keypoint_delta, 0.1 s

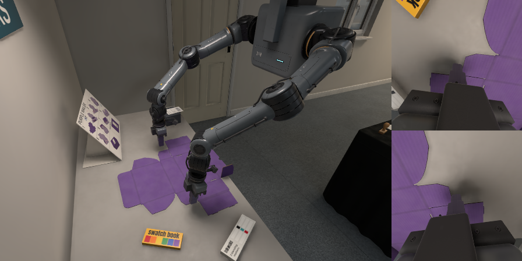R -186 717 955, 0 100 0, -43 0 90, 0. L 1 715 566, -10 99 -5, -43 0 90, 0. Base. Camera 760, 1 55 84, 100 -2 0

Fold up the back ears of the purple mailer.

R499506500502500497498500505 L499506501498500503502500495 B500500500
